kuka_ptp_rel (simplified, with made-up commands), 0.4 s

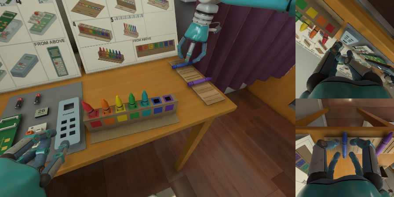R joints 46 39 -37 59 63 -84 -121, 544 -344 41, -1 14 -99, -72 68 10, 37, tips 0 -26 123, 25 0 124, 0 25 123, -26 0 123. L joints 15 36 -79 132 -33 -81 74, 303 108 74, 81 -20 -56, -54 13 -83, 0, tips 0 -22 111, 18 0 130, 0 -25 130, -17 0 131. Torso joints 501. Base. Head -20 47. Camera 151 -27 314, 64 -23 -73, -34 -94 0

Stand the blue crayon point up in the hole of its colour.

R: PTP_REL {A1 -0.51, A2 -1.62, A3 -0.50, A4 -3.22, A5 -0.81, A6 2.62, A7 -1.13}
R: GRIP(25.2)
R: SET_thumb({thumb_x 0.0, thumb_y 6.6, thumb_z 0.0})
R: SET_index({index_x -5.6, index_y 0.0, index_z 0.0})
R: SET_middle({middle_x 0.0, middle_y -5.6, middle_z 0.1})
R: SET_ring({ring_x 3.2, ring_y 0.0, ring_z 0.1})
